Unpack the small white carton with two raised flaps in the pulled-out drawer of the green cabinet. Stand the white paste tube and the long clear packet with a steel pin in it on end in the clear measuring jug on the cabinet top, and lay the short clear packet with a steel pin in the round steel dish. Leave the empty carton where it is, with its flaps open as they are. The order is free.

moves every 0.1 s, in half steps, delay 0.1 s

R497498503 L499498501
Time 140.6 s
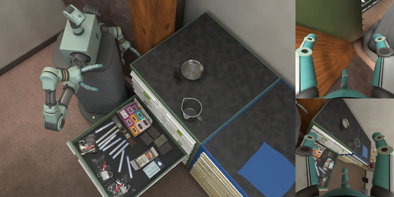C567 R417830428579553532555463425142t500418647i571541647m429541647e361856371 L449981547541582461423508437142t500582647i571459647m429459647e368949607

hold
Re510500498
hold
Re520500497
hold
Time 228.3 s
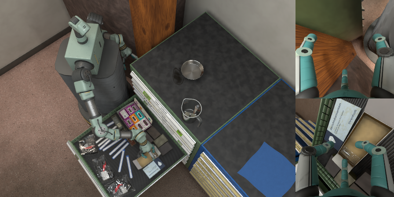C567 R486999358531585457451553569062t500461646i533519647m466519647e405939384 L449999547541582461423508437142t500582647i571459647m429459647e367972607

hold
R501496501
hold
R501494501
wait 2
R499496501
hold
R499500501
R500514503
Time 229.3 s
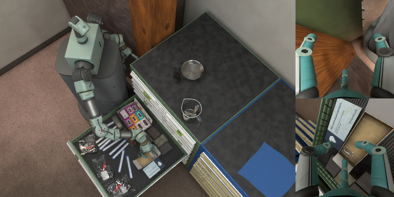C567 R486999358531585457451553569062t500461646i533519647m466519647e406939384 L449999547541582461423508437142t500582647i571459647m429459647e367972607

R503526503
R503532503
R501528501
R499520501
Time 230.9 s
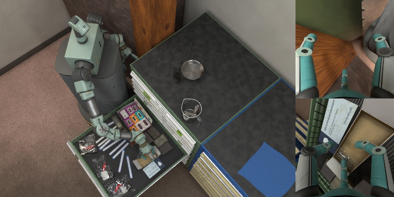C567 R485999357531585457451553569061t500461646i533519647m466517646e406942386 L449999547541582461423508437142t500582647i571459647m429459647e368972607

R487504493m502508501
R487504493m502509501
R487504493
R486504495
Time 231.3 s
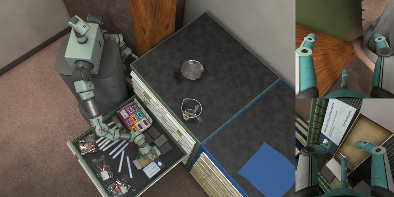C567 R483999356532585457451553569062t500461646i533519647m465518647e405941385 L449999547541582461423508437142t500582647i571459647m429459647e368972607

R489506497m501509501
Rm500509501
hold
hold
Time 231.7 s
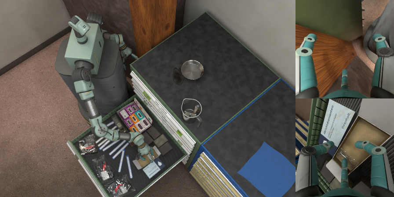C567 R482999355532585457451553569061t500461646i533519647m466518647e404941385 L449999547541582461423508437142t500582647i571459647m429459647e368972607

R491506497
R490506496m500510500
R486506495
R486506495
R486504495
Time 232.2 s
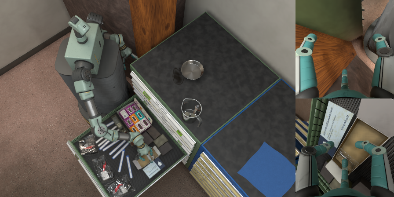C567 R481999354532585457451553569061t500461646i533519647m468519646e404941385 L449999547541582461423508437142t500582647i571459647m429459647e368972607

R489504495
R489504495m498509502
R489506495
R486506495m497508502
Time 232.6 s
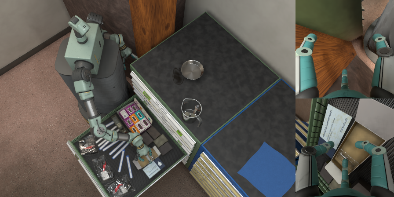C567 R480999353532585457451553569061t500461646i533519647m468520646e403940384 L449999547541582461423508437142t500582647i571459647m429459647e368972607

R486506495
R486506495m497508502
R487506493m497508502
R487506493
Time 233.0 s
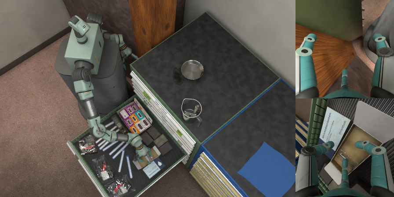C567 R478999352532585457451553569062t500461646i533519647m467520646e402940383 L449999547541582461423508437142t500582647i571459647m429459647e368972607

R487506496m497508502
R487506496
R487506496
hold
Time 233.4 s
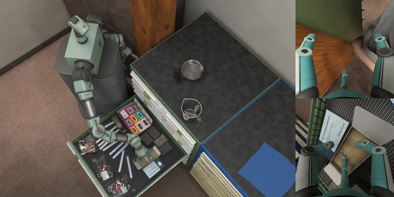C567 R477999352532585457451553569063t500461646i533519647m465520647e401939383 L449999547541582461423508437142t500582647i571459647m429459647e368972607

R490508496
Rm501508501
hold
Rm502508500
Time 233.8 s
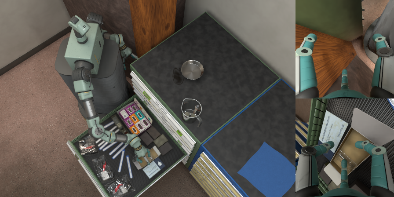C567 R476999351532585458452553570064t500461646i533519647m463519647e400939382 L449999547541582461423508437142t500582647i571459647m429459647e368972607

Rm503508500
Rm504508500
hold
R494504500m503509501
R497498500
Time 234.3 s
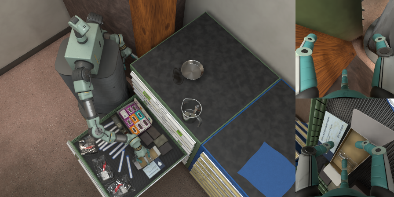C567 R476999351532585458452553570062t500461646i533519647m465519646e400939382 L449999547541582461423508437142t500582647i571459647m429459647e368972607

R499488501
R513482510
R533480520
R546484527m500505500
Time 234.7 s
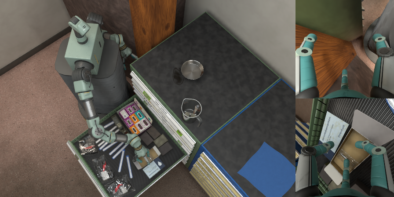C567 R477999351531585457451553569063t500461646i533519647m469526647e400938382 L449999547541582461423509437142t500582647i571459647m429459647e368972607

R547492528m498495500
R536506523m498492499
R520518514
R507524507
